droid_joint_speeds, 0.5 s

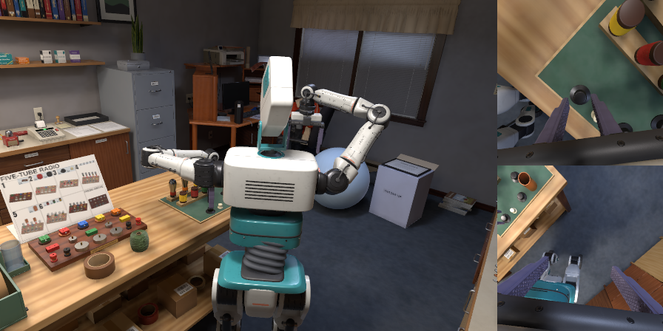R joints 148 35 -108 102 -42 98 -117, 341 -150 406, 0 0 -100, 0 -100 0, 128. L joints 84 61 -95 113 -97 82 -20, 411 275 61, 0 0 -100, 96 27 0, 45. Torso joints 381. Base. Camera -1086 44 884, 93 3 -37, 5 -100 5

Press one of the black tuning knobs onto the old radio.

[0.00, 0.00, 0.00, 0.00, 0.00, 0.00, 0.00, 0.00, -0.11, -0.02, -0.04, -0.05, -0.10, -0.11, 0.00, 0.65, 0.000, 0.000, 0.000, 0.000]
